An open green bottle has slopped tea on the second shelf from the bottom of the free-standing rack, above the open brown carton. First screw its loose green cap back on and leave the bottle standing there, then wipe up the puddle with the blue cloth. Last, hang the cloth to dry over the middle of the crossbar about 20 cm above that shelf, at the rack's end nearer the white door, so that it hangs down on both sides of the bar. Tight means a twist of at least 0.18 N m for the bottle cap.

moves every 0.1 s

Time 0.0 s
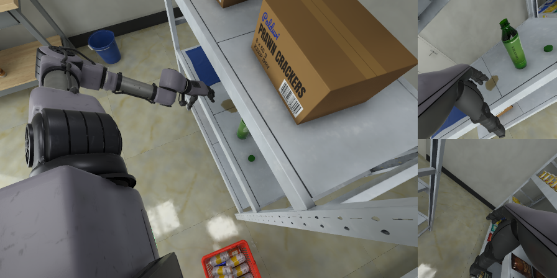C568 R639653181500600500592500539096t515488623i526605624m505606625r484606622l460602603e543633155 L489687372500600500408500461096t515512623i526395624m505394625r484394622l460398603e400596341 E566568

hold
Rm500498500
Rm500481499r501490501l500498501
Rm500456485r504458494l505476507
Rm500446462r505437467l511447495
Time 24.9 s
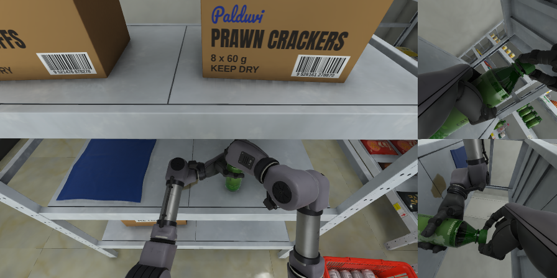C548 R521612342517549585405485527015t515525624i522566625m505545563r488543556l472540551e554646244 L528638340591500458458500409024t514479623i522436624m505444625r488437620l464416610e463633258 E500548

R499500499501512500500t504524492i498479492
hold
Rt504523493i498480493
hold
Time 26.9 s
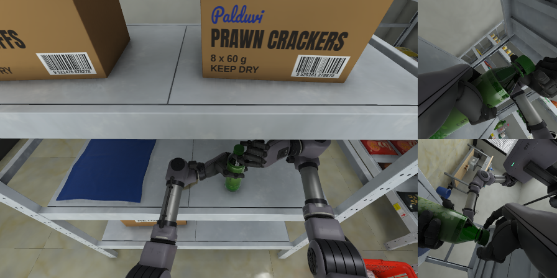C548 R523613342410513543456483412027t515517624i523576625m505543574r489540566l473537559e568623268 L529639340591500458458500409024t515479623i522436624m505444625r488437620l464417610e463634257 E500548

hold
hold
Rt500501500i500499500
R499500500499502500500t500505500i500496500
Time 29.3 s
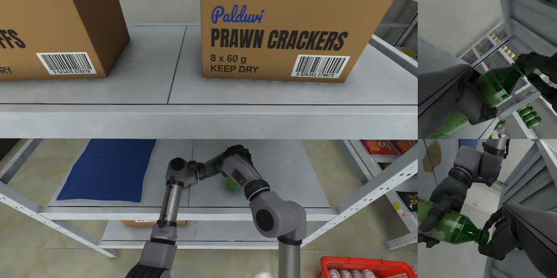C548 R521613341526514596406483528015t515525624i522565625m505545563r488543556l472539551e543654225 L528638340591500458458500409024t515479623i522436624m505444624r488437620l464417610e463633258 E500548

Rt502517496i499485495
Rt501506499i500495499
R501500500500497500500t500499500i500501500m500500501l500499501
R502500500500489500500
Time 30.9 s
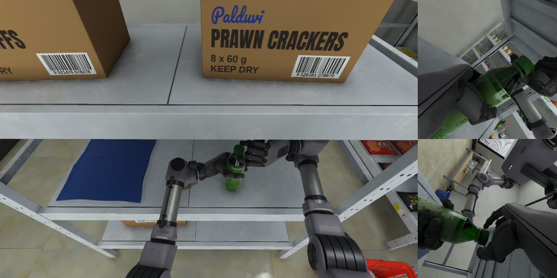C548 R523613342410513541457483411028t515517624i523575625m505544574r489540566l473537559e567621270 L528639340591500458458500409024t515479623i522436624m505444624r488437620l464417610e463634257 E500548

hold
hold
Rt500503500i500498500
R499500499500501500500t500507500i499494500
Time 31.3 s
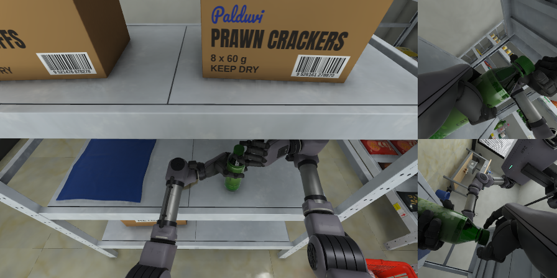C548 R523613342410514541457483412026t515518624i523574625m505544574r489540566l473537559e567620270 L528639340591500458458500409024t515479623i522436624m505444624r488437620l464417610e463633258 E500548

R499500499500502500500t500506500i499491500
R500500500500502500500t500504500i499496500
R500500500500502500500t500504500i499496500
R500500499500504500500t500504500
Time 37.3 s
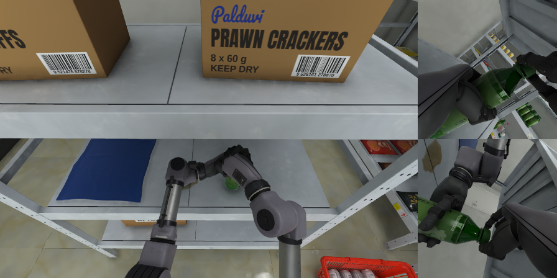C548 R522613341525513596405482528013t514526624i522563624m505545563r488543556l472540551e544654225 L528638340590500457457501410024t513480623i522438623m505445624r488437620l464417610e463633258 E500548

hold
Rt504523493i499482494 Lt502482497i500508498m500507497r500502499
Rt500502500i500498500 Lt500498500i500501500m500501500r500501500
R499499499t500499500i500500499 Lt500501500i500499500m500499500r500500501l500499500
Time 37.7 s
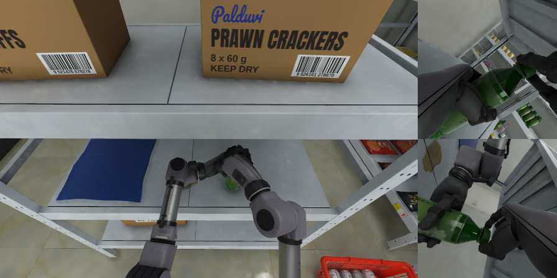C548 R522613341526513596406482528015t514524625i522564624m505545563r488543556l472540551e544654225 L529638340590500457457501410029t513484623i522436624m505444625r488436620l464417610e463633258 E500548

Ri500500499 Lr500499500
Rt500500499i500500499 Lt500498500m500499500r500499500l500498500
Ri500500501 Li500499500m500499500r500498500
R499499496500499500500t500496499i500503500 Lt500501500i500496500m500496500r500495500l499496499
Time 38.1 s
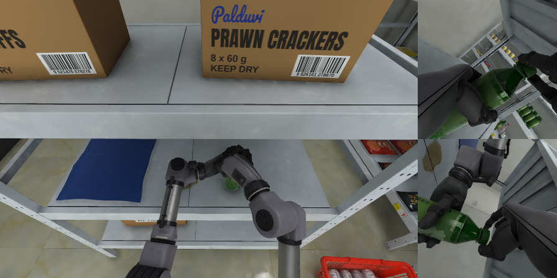C548 R521613341526513596406483528018t514523624i522567625m505545563r488543556l472540551e543654225 L528638340591500458458500409033t513486623i522434624m505442625r488434620l464414610e463633258 E500548

R499498486500496500500t501491500i501510501m500499505r500498504l500498504 Lt501505501i501488501m500487500r499488501l499493498
R498497475499493500500t501489500i502516501m500498507r500497506l501498505 Lt502510501i502482501m500482500r499486501l498490497
R498495464499490500500t501491500i502515501m500499507r500498508l501498505 Lt502511501i502484501m500479501r499486501l498489495
R502498457502488499500t500492500i501511500m500500506l500499504 Lt501511500i501488500m500482500r499487501l498489494
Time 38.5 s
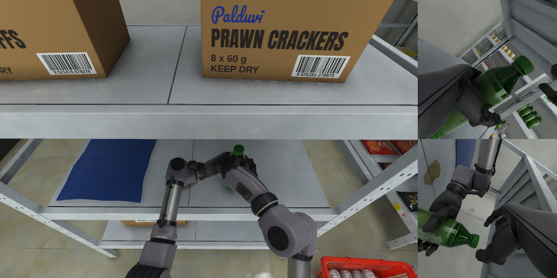C548 R520611329515513598403483517036t515511624i524583626m505543570r489540563l473537556e547656220 L528639340591500458458500409063t515496624i524416625m505420625r486418621l461403606e463633258 E500548

R511509453507488495500t500496500i500504500r500500504l500500503 Lt500510500i501491500m500484500r499488500l498490494
R519517447510487493500m500501503l500500502 Lt500510500i501491500m500487500r499489500l498491494
R525517443511488494500i500499500 Lt500510499i501490500m500488500r499489500l499495497
R530514443509490497500m500500501l500500501 Lt500507498i501490500m500489500r499489500l500499500
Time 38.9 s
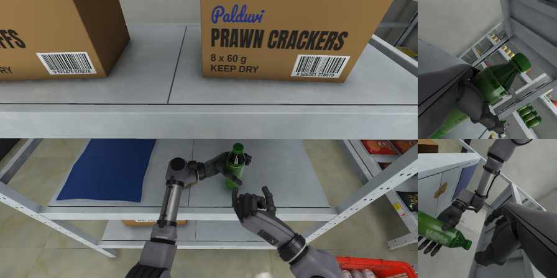C548 R528616305497499600401490497041t515508624i524585626m505544574r489540566l473537559e568657197 L528639340591500458458500409092t515509624i525403625m505403625r485402622l460396602e463633258 E500548

R534511445506493499500i500499500 Lt500504499i501490499m500489500r499490500l500501501
R537511450502496500500
R539515457497499500500 Lr500497500
R536518467493502500500 Li500499500r500499500
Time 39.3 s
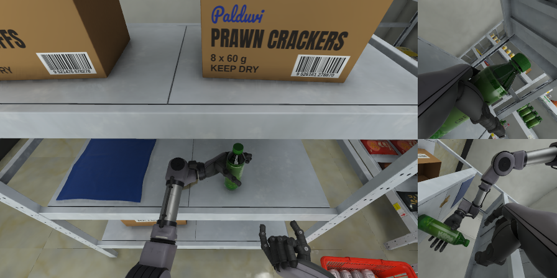C548 R543621284490500600401490490041t515508624i524585626m505543574r489540566l473538559e597639169 L528639340591500458458500409096t515512623i526395624m505394626r484394622l460398603e463633258 E500548

R527518479492503499500
R516514488494503498500
R508507495
R503503499
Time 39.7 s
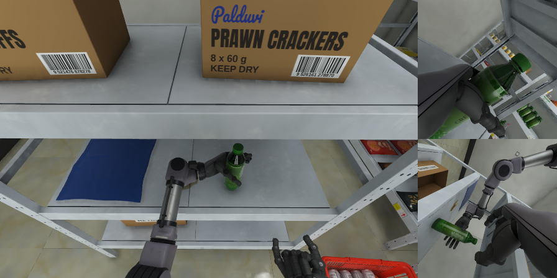C548 R549626280493507599401491493041t515508624i524585626m505543574r489540566l473538559e608625161 L528639340591500458458500409096t515512623i526394624m505394626r484394622l460398603e463633258 E500548

hold
hold
hold
L492500504
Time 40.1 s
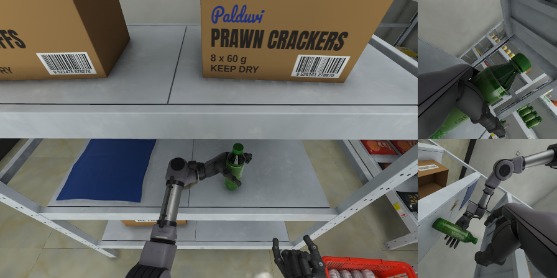C548 R549626280493507600401491494041t515508624i524585626m505543574r489540566l473538559e607626161 L528639340591500458458500409096t515512623i526394624m505394626r484394622l460398603e463633258 E500548

L481500508
L469500514
L461500518
L456500519501499503500
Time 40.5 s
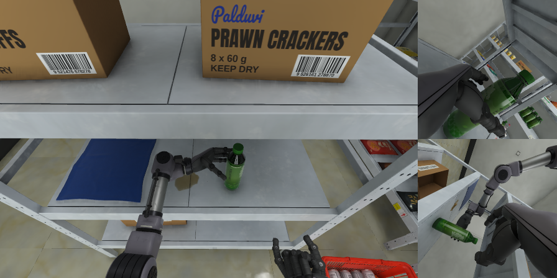C548 R549626280493507600401491494041t515508624i524585626m505543574r489540566l473538559e607626161 L514639347591501458458500409096t515512623i526394624m505394626r484394622l460398603e454630263 E500548

L454501518501498507500
L451503516503497513500
L448504514505496520500
L445505513506495526500
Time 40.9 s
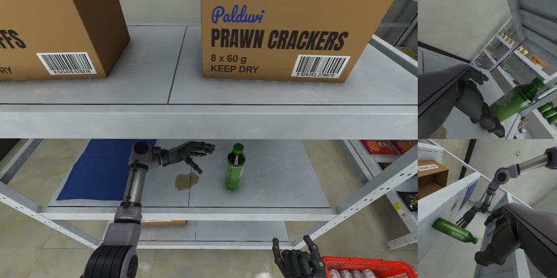C548 R549626280493507600401491494041t515508624i524585626m505543574r489540566l473538559e607626161 L492641354590524463463496407096t515512623i526394624m505394626r484394622l460398603e443627267 E500548

L443507512507494531500
L443507511507493533500
L443508511507492534500
L444508511507493534500
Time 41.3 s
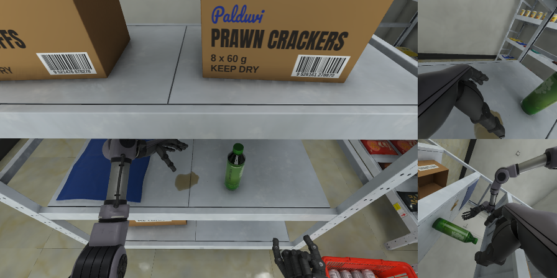C548 R549626280493507600401491494041t515508624i524585626m505543574r489540566l473538559e608626161 L466646360570567477477491403096t515512623i526394624m505394626r484394622l460398603e437627267 E500548

L445509511508494534500
L445510511508493535500
L446510511507493534500
L449510510507494533500
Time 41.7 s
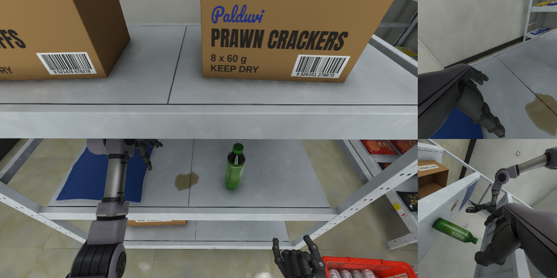C548 R549626280493507600401491494041t515508624i524585626m505543574r489540566l473538559e607626161 L440651365530595492492494401096t515512623i526394624m505394626r484394622l460398603e436626268 E500548

L454510510507494530500
L466509507505496523500
L478507504503498516500
L489504503502499509500
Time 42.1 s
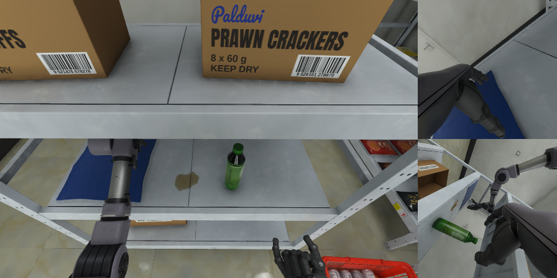C548 R549626280493507600401491494041t515508624i524585626m505543574r489540566l473538559e607626161 L426654368501600500498500400096t515512623i526394624m505394625r484394622l460398603e438626268 E500548

hold
hold
hold
hold
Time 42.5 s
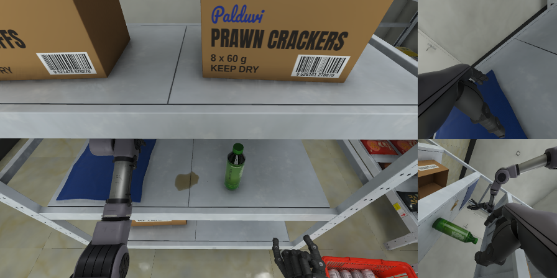C548 R549626280493507600401491494041t515508624i524585626m505543574r489540566l473538559e607626161 L426654369500600500498500400096t515512623i526394624m505394625r484394622l460398603e438626268 E500548

hold
L500508500t500497501i500503501m500504500r500503500l501503502
L500517500t500496501i500505501m500505500r500505500l501504502
L500524499t500496501r500505500
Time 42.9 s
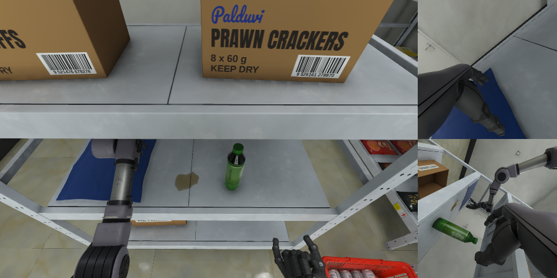C548 R549626280493507600401491494041t515508624i524585626m505543574r489540566l473538559e607626161 L426659369500600500498500400096t515509624i525399626m505398625r484398622l461402605e438627267 E500548

L500527500t500495501i500505500m500505500r500505500l500502501
L500522500t500494500i500505500m500505500r500505500
L500515500i500505500m500505500r500505500
L500511500t500496500i500505500m500505500r500505500l501503501
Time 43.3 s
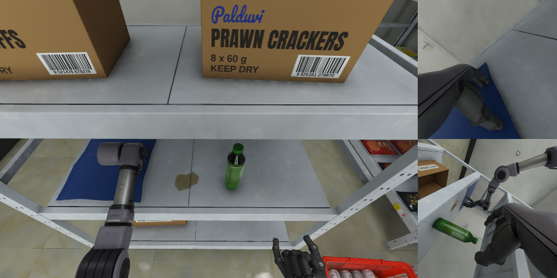C548 R549626280493507600401491494041t515508624i524585626m505543574r489540566l473538559e607626161 L425668369500600500498500400083t515502624i525405626m505403625r485404622l461403606e438629266 E500548

L500508500t500495500i500504500m500505500r500505500
Lt500495500i500504500m500505500r500505500
Lt500495500i500505500m500505500r500505500l500501501
Lt500495500i500505500m500505500r500505500l501504502
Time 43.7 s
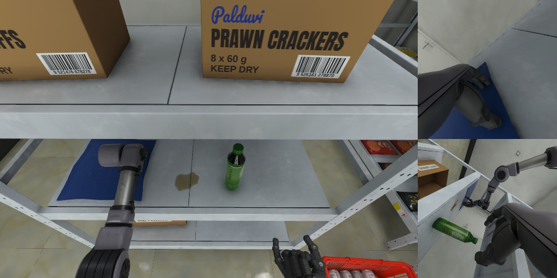C548 R549626280493507600401491494041t515508624i524585626m505543574r489540566l473538559e607626161 L425669369500600500498500400072t515497624i524411625m505409625r485411622l462406607e438629266 E500548

Lt500495500i500505500m500505500r500505500l502507503
Lt500495500i500505500m500505500r500505500l500502501
Lt500495500i500505500m500505500r500505500l500502501
Lt500495500i500505500m500505500r500505500l501504500
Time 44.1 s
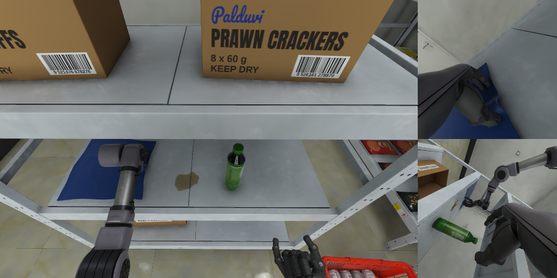C548 R549626280493507600401491494041t515508624i524585626m505543574r489540566l473538559e607626161 L425669369500600500498500400062t515492624i524416625m505415625r486417622l463411609e438629266 E500548

Lt500495500i500505500m500505500r500505500
Lt500495500i500505500m500505500r500505500l501505500
Lt500496500i500505500m500505500r500505500l501505500
Lt500496500i500505500m500505500r500505500l501506500
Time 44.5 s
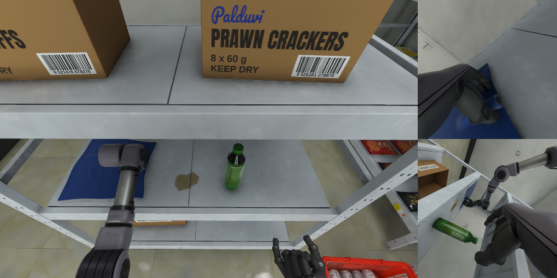C548 R549626280493507600401491494041t515508624i524585626m505543574r489540566l473538559e607626161 L425669369500600500498500400051t515487624i523422625m505421625r487423622l465419609e438629266 E500548

Lt500496500i500505500m500505500r500505500l501505500
Lt500496500i500505500m500505500r500505500l501505500
Lt500496500i500505500m500505500r500505500l501505500
Lt500496500i500505500m500505500r500505500l501505500
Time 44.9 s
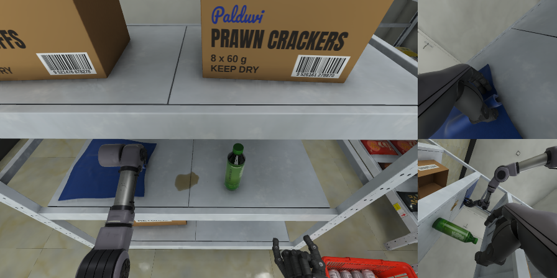C548 R549626280493507600401491494041t515508624i524585626m505543574r489540566l473538559e607626161 L425669369500600500498500400041t515483624i523428625m505427625r487430622l466425609e438629266 E500548

Lt500495500i500505500m500505500r500505500l501505500
Lt500495500i500505500m500505500r500505500l501505500
Lt500495500i500505500m500505500r500505500l501505500
Lt500495500i500505500m500505500r500505500l501505500
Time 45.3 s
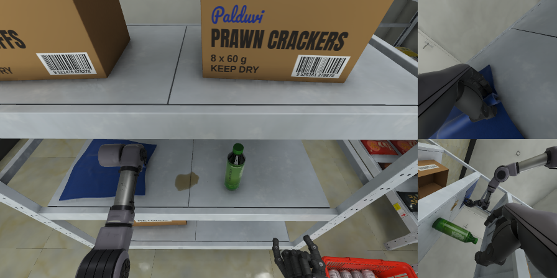C548 R549626280493507600401491494041t515508624i524585626m505543574r489540566l473538559e607626161 L425669369500600500498500400030t515478624i522434625m505433625r488436622l467432609e438629266 E500548

Lt500495500i500505500m500505500r500505500l501505500
Lt500495500i500505500m500505500r500505500l501505500
Lt500495500i500505500m500505500r500505500l501505500
Lt500494500i500505500m500505500r500505500l501505500
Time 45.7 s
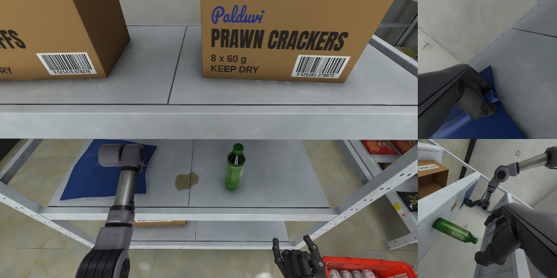C548 R549626280493507600401491494041t515508624i524585626m505543574r489540566l473538559e607626161 L425669369500600500498500400018t515472625i522440625m505439625r488442622l469438609e438629266 E500548

Lt500494500i500505500m500505500r500505500l501505500
Lt501494500i500505500m500505500r500505500l501505500
Lt501494500i499505500m500505500r500505500l501505500
Lt500494500i499506500m500505500r500505500l501505500
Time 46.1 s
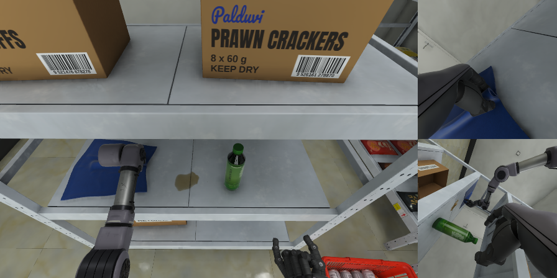C548 R549626280493507600401491494041t515508624i524585626m505543574r489540566l473538559e607626161 L425669369500600500498500400007t515466625i521445626m505445626r489449622l470444609e438629266 E500548

Lt500493500i499506500m500506500r500505500l501505500
Lt500492499i499507498m500506499l501505500
Lt501496499m500506499l501505500
Lt502486496i499508497m500504498
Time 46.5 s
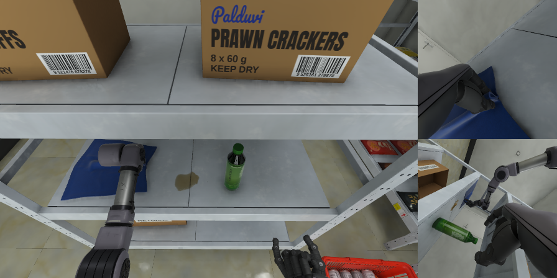C548 R549626280493507600401491494041t515508624i524585626m505543574r489540566l473538559e607626161 L425668369500600500498500400002t514467626i521450625m505449626r489452622l471450610e438629266 E500548

L501501499t504470489i499514494m500507496
L507496495499506498500t506457479i498521490m500510494
L514489491498513495500t507455477i498523489m500511494
L522482488497521493500t507457477
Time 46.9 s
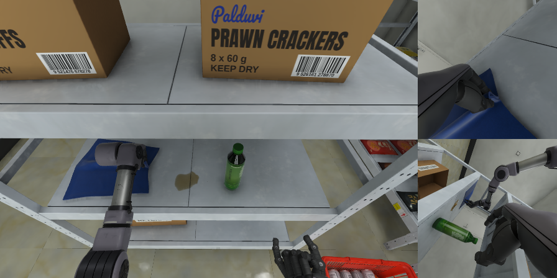C548 R549626280493507600401491494041t515508624i524585626m505543574r489540566l473538559e607626161 L430666366504600498485499401000t514463625i521450625m505449625r489452622l472452609e437630265 E500548

L529479485496528491500
L536485484496531490500
L541494483496532490500
L544504484495529490500
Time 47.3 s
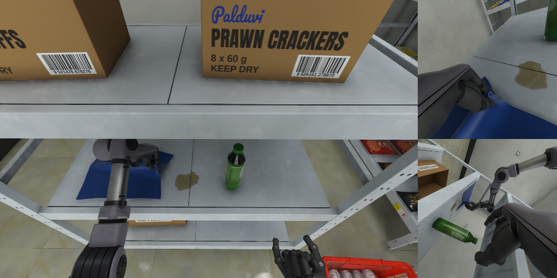C548 R549626280493507600401491494041t515508624i524585626m505543574r489540566l473538559e607626161 L446661358514598488444498417000t514463625i521450625m505450625r489453622l472452609e436627267 E500548

L545510487496526491500
L541515492497517494500
L536517496499507497500
L532512498
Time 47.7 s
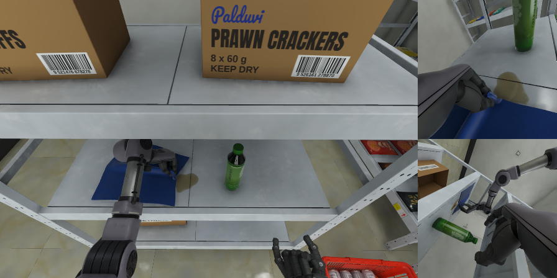C548 R549626280494507600401491494041t515508624i524585626m505543574r489540566l473538559e607626161 L463668355518597481428500431000t513462625i521450626m505449625r489453622l472452609e443625269 E500548

L530505499
L529502500
L530502500
L530501499
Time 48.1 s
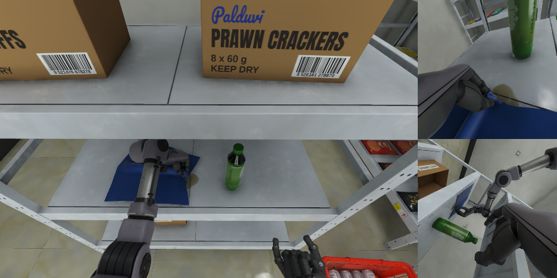C548 R549626280493507600401491494041t515508624i524585626m505543574r489540566l473538559e607626161 L475668355518597482428500430000t513462625i521450626m505449625r489453622l472452609e451625269 E500548

L530501499
L530501499
L529501497
L525502489
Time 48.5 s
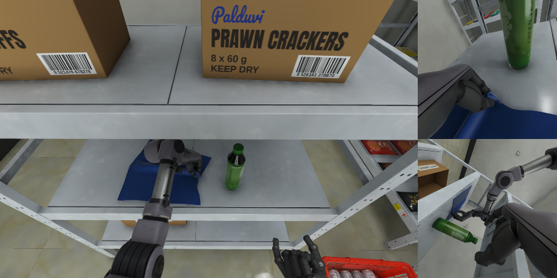C548 R549626280494507600401491494041t515508624i524585626m505543574r489540566l473538559e607626161 L488668354518597482428500430000t513462625i521450626m505449625r489453622l472452609e459624268 E500548

L517502480
L503501476
L490501476
L479501483
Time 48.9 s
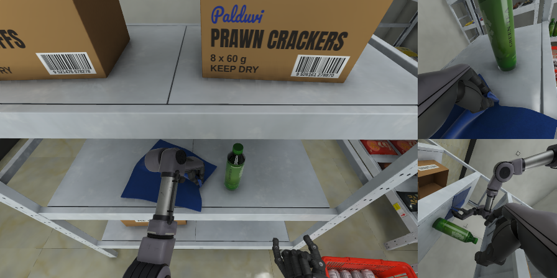C548 R549626280493507600401491494041t515508624i524585626m505543574r489540566l473538559e607626161 L488668344518597482428501430000t513462625i521450626m505449625r489453622l472452609e463632259 E500548

L470502492
L465502498
L465501500
L465501500
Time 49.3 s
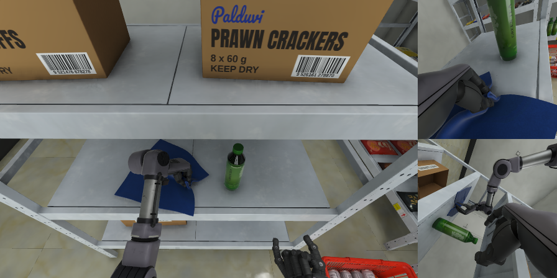C548 R549626280493507600401491494041t515508624i524585626m505543574r489540566l473538559e607626161 L474668344518597482428500430000t513462625i521450626m505449625r489453622l472452609e454635258 E500548

L464501500
L464501500
L464501500
L463498502
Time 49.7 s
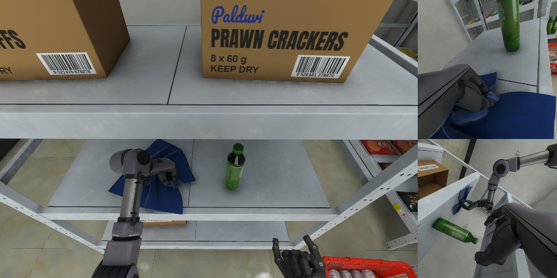C548 R549626280493507600401491494041t515508624i524585626m505543574r489540566l473538559e607626161 L460668344518597482428500430000t513462625i521450626m505449625r489453622l472452609e443636259 E500548

L461494505
L461482513
L462468522
L463459527503495504500
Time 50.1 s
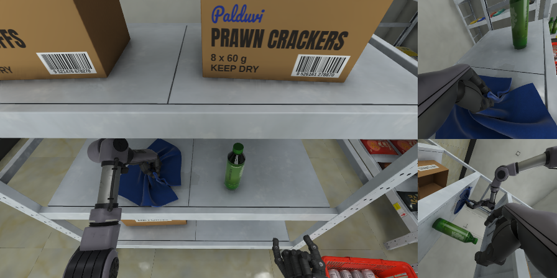C548 R549626280493507600401491494041t515508624i524585626m505543574r489540566l473538559e608626161 L444658351518597482429500430000t513462625i521450626m505449625r489453622l472452609e432628266 E500548

L464457527507489508500
L469461520511483512500
L474466514514478516500
L480472509516475518500
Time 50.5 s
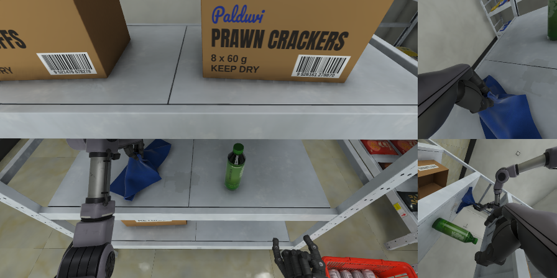C548 R549626280493507600401491494041t515508624i524585626m505543574r489540566l473538559e608626161 L430642360501600502451502413000t513462625i521450626m505449626r489453622l472452609e430625268 E500548

L482474508517473519500
L482474509518472521500
L481473509519469523500
L481473509519469523500
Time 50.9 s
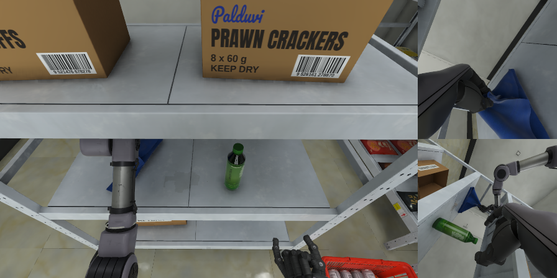C548 R549626280494507600401491494041t515508624i524585626m505543574r489540566l473538559e607626161 L420630365466592521489519402000t512462625i521450626m505449626r489453622l472452609e443631264 E500548

L482474509519469523500
L481474511519469524500
L482474512519470523500
L486478511517475520500
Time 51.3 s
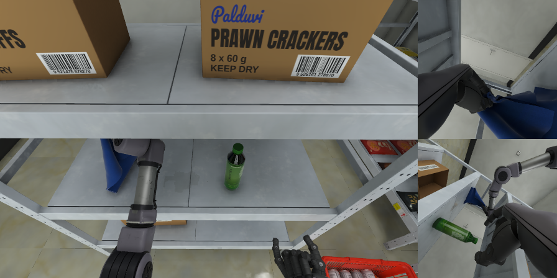C548 R549626280494507600401491494041t515508624i524585626m505543574r489540566l473538559e607626161 L410618369430569520522546414000t511461624i521450625m505448626r489453622l472452609e452629265 E500548

L489483509513481516500
L493491505508489510500m500513493
hold
L500500500501499501500
